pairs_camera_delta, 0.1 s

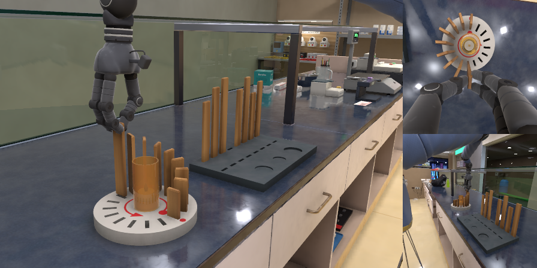R -187 -25 830, -6 97 24, -57 17 -80, 2, tips 0 -13 176, 15 12 178, -15 11 178. Base. Camera 423, 2 -96 -28

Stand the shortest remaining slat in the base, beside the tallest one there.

position x=+0 y=+2 z=+1 grip=-2 thumb thumb_x=+0 thumb_y=+18 thumb_z=-8 index index_x=+0 index_y=-14 index_z=-6 middle middle_x=+0 middle_y=-14 middle_z=-6 | base forward=+0 left=+0 turn_left=+0.0
